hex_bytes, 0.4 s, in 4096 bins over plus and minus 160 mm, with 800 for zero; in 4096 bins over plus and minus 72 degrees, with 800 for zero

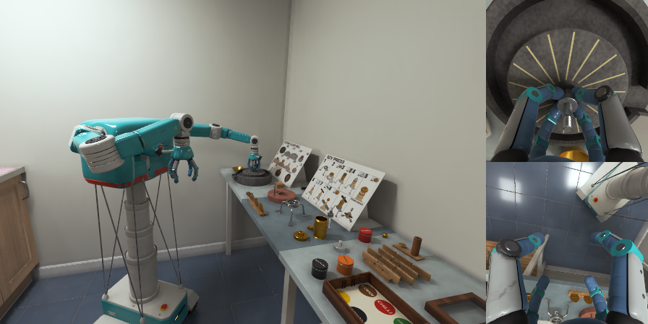R -230 279 884, 0 100 0, 31 0 95, 79, tips 0 -46 123, 46 0 123, 0 46 123, -46 0 123. L 91 452 1647, 1 100 0, -34 0 -94, 18, tips 0 16 122, 15 0 122, 0 -15 121, -16 0 122. Base. Camera 532, 1 23 97, 100 -2 0

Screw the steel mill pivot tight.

8008008008008008005DB8008008008008008008008008008008008007F78018027F37F8D09F97800800800800800800800800800800800800800800800
